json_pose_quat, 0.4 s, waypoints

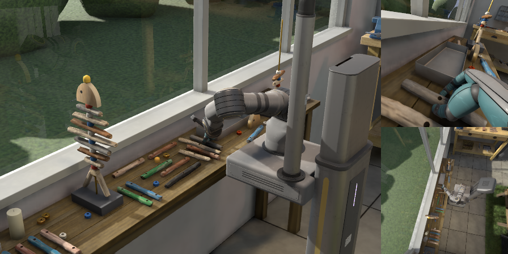R 424 -31 12, 53 0 -85, 0 -100 0, 9, tips 13 23 104, 13 53 105, 5 37 60. Base. Camera -734 1470 957, 58 -70 -42, -77 -64 0
{"arm": {"position": [0.424, -0.031, 0.012], "rotation": [0.001, 0.961, -0.002, 0.275], "gripper": 0.009, "thumb": [0.013, 0.023, 0.104], "index": [0.013, 0.053, 0.105], "middle": [0.005, 0.037, 0.060]}, "base": [0.000, 0.000, 0.000]}

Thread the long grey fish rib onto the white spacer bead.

{"arm": {"position": [0.425, -0.030, 0.047], "gripper": 0.000, "thumb": [0.014, 0.035, 0.101], "index": [0.015, 0.043, 0.102], "middle": [0.005, 0.037, 0.056]}}
